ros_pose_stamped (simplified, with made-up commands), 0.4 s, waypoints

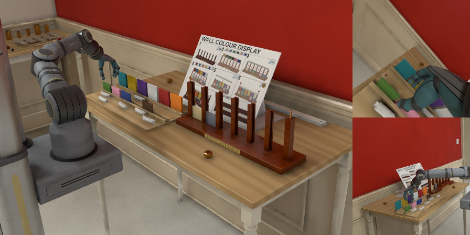R 460 454 877, 0 -1 -100, 100 0 0, 41, tips 13 13 105, 18 66 105, 3 66 105. Base. Camera -407 -1139 1461, 56 72 -41, 78 -63 -5
pose: {position: {x: 0.4602, y: 0.4540, z: 0.8768}, orientation: {x: 0.707, y: 0.707, z: -0.003, w: 0.002}}
gripper: {position: 0.0406}
thumb: {thumb_x: 0.0130, thumb_y: 0.0128, thumb_z: 0.1049}
index: {index_x: 0.0175, index_y: 0.0661, index_z: 0.1051}
middle: {middle_x: 0.0032, middle_y: 0.0658, middle_z: 0.1055}
base: {forward: 0.0000, left: 0.0000, turn_left: 0.000}

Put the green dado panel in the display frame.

pose: {position: {x: 0.4586, y: 0.4640, z: 0.8672}, orientation: {x: 0.707, y: 0.707, z: 0.000, w: -0.001}}
gripper: {position: 0.0407}
thumb: {thumb_x: 0.0131, thumb_y: 0.0125, thumb_z: 0.1049}
middle: {middle_x: 0.0032, middle_y: 0.0662, middle_z: 0.1055}
base: {forward: 0.0001, left: 0.0002, turn_left: 0.000}
